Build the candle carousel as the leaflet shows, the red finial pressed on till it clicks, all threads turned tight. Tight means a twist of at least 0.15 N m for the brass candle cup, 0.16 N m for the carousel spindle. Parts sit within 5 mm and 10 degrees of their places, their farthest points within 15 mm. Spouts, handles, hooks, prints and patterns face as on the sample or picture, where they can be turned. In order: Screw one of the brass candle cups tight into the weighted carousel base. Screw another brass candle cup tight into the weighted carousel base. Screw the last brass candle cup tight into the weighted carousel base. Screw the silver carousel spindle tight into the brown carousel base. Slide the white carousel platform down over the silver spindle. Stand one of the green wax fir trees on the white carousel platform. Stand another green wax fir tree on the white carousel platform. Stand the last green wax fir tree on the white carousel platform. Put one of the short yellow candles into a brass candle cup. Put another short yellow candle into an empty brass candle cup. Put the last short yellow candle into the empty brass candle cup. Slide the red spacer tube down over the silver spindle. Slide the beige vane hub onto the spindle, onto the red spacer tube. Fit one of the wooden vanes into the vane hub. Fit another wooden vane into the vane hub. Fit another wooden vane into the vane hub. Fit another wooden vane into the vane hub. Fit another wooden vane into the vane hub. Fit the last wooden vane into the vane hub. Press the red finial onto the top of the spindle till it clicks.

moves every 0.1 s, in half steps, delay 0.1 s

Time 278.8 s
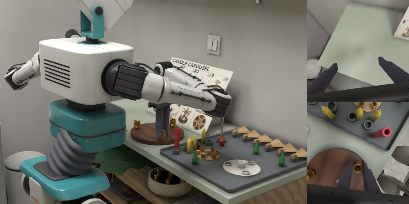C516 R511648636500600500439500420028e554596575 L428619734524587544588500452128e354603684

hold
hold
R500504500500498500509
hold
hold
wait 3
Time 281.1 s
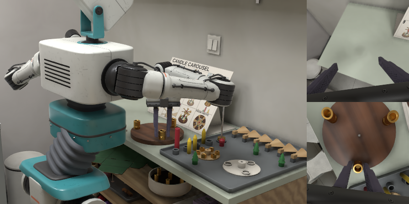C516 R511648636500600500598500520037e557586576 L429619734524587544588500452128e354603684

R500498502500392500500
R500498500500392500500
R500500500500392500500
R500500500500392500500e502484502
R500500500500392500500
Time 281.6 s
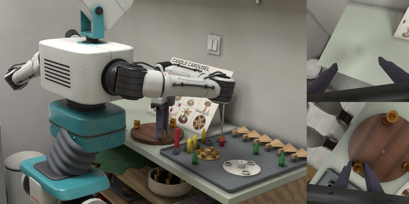C516 R511648636500600500532500595037e557584576 L429619734524587544588500452128e354603684

R500500500500392500500
R500500500500392500500
R500500500500392500500
R500500500500392500500
R500500500502392500500e502488498
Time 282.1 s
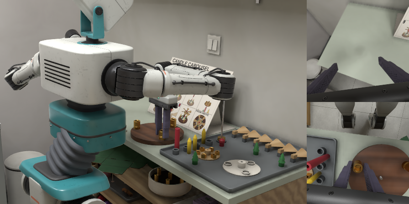C516 R511648636500600499427500569037e557580576 L429619734524587544588500452128e354603684

R500498500500392500500
R500498500500392500500
R500500500500392502500
R500500500500400500500
R500500500500438500500
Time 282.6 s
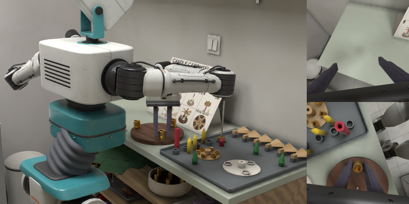C516 R511648636500600500404500473037e557578576 L429619734524587544588500452128e354603684

R500500500500478500500
hold
R500500500500502500497
hold
R500500500500500500500
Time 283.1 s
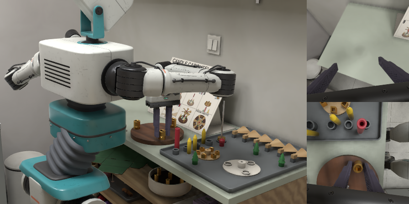C516 R511648636500600500410500456037e557578576 L429619734524587544588500452128e354603684

R500500500500500500497
hold
R500500500500500500497
hold
R500500500500500500497
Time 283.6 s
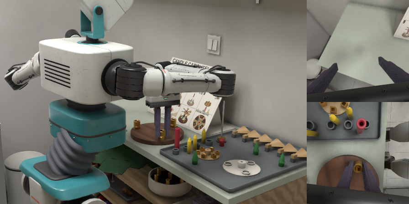C516 R511648636500600500410500456028e557578576 L429619734524587544588500452128e354603684

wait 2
R500500500500508500500
R500502500500544500500e502496498
R500502500500582500500
R500502500500600500500
R500502500500604500500
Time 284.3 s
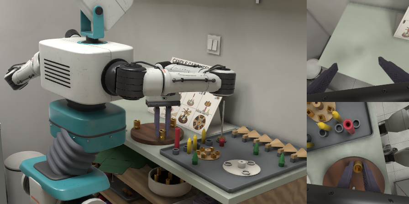C516 R511648636500600500400500497028e557579576 L429619734524587544588500452128e354603684

R500502500500604500500
R500502500500602500500
R500502500500602500500e500504500
R500502500500604500500
R500502500500604500500
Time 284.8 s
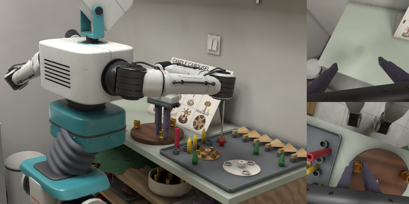C516 R511648636500600500435500576028e557580576 L429619734524587544588500452128e354603684

R500502500500604500500
R500502500500604500500
R500502500500604500500e500506498
R500502500500602500500
R500502500500602500500
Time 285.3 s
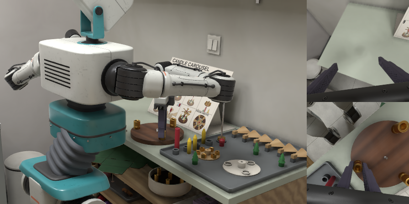C516 R511648636500600500538500593028e557583576 L429619734524587544588500452128e354603684

R500504500500604500500
R500504500500604500500
R500504500500604500500e498508500
R500504500500604500500
R500504500500602500500
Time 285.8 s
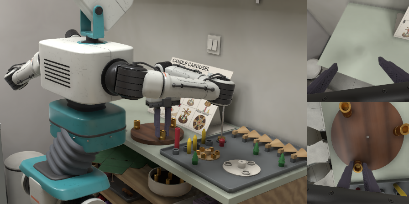C516 R511648636500600500598500519028e556586576 L428619734524587544588500452128e354603684

R500504500500602500500
R500504500500604500500
R500504500500604500500
R500504500500604500500e498510500
R500504500500604500500
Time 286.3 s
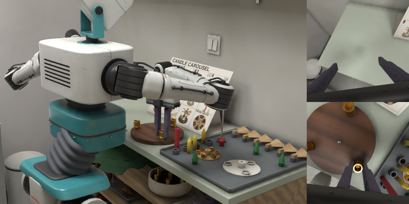C516 R511648636500600500570500428028e556590576 L429619734524587544588500452128e354603684

R500504500500604500500
R500504500500602500500
R500504500500602500500
R500504500500596500500e496512500
R500504500500560500500
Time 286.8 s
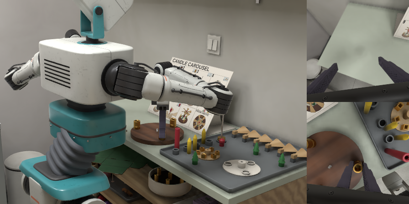C516 R511648636500600500488500401028e555593575 L429619734524587544588500452128e354603684

R500502500500522500500
hold
hold
R500502500500500500510
R500502500500500500509
hold
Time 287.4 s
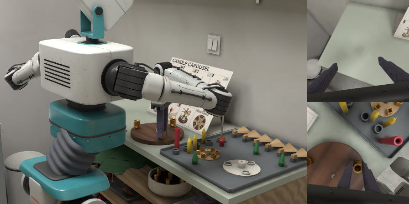C516 R511649636500600500462500407028e555594575 L429619734524587544588500452128e354603684

hold
R500500500500492500500
R500500500500456500500
R500498502500416500500
R500498500500398500500
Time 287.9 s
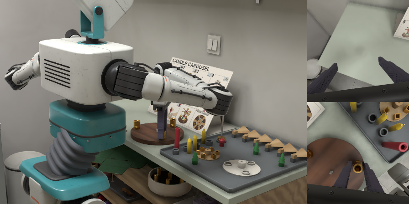C516 R511649636500600500495500400037e555593576 L429619734524587544588500452128e354603684

R500500500500394500500
R500500500500394500500
R500498500500394500500e506478500
R500498500500394500500
R500500500500394500500
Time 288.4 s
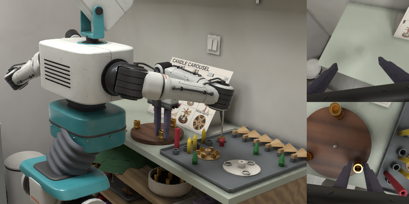C516 R511648636500600500576500435037e556589576 L429619734524587544588500452128e354603684

R500500500500394500500
R500498500500394500500
R500498500500394500500
R500500500500402500500
R502500500500440500500
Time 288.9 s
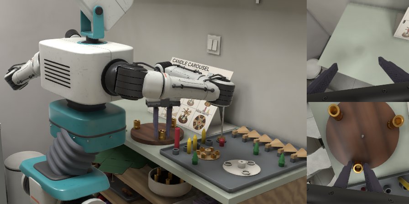C516 R511648636500600500595500530037e556586576 L429619734524587544588500452128e354603684

R502500500500480500500
R500500500
R498500500500500500497
hold
R500500500
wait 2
